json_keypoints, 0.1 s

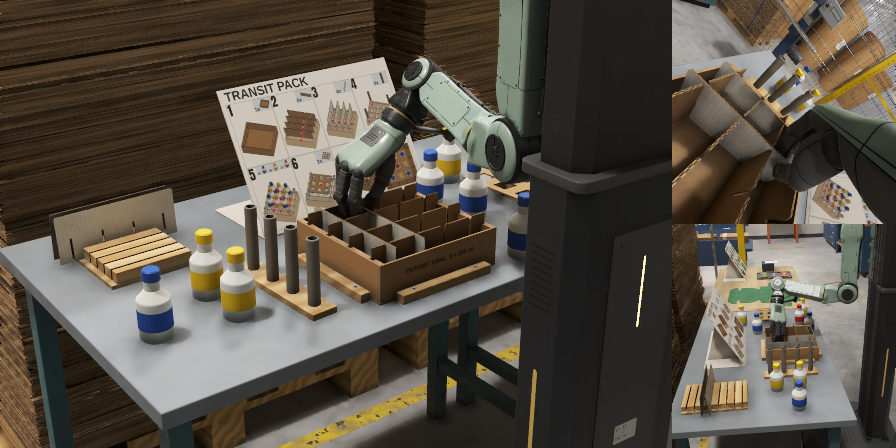R 411 74 87, 18 7 -98, -11 99 5, 4, tips 19 44 148, 31 68 149, 8 67 150, -13 52 68. Base. Camera -997 991 780, 78 -48 -39, -53 -85 -2
{"arm": {"points": [389.1, 65.5, 204.4, 412.6, 62.0, 86.1, 410.0, 86.1, 87.4], "thumb": [19.3, 44.2, 148.3], "index": [30.9, 68.1, 149.4], "middle": [8.4, 66.9, 149.9], "ring": [-13.3, 52.0, 67.9]}, "base": [0.0, 0.0, 0.000]}

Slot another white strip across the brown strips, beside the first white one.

{"arm": {"points": [389.2, 65.5, 215.3, 413.0, 58.6, 96.9, 409.6, 89.5, 98.5], "thumb": [19.3, 41.2, 148.3], "index": [30.9, 70.1, 149.4], "middle": [8.4, 71.9, 149.9], "ring": [-13.3, 51.0, 70.8]}, "base": [0.1, 0.0, 0.000]}
